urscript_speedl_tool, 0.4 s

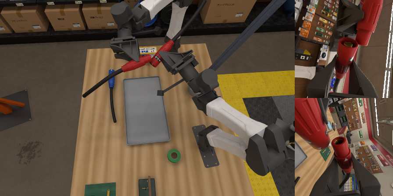R -29 506 431, 9 11 -99, -11 -99 -12, 34. L 55 517 472, -60 -34 72, -1 -90 -44, 34. Camera 1700, 1 87 48, 100 -1 0

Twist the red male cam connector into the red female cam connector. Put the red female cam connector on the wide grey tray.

speedl(in_tool([0.115, 0.069, 0.032, -0.29, 0.55, -0.18]), a=5) # right
rq_move(174) # right
speedl(in_tool([-0.133, 0.044, 0.011, -0.29, -0.50, 0.72]), a=5) # left
rq_move(172) # left
